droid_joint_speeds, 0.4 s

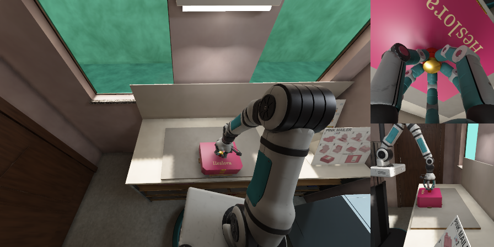R joints -5 27 127 0 26 -84, 468 38 145, 0 0 -100, 2 100 0, 25, tips 0 -21 146, 20 -6 146, 12 16 146, -12 16 146, -21 -5 146. Torso joints 737. Base. Camera 19 203 921, 64 13 -76, 20 -98 0

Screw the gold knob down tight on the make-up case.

[0.00, 0.00, 0.00, 0.00, 0.00, 1.99, 0.93, 0.000, 0.000, 0.000, 0.000, 0.000, 0.000, 0.000, 0.000, 0.000, 0.000, 0.000, 0.000, 0.000, 0.000, 0.000, 0.000, 0.000, 0.000, 0.000]
